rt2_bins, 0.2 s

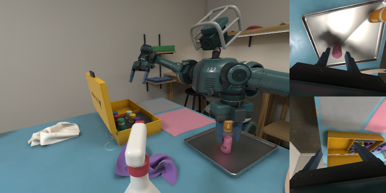R 466 -185 167, 46 21 -86, -43 90 0, 100. L 383 382 55, -1 0 -100, -94 34 1, 46. Base. Camera 792 668 338, -38 -88 -29, -91 41 -6

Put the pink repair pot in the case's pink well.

0 128 128 128 128 128 128 23 128 128 124 128 128 128 149 128 128 128
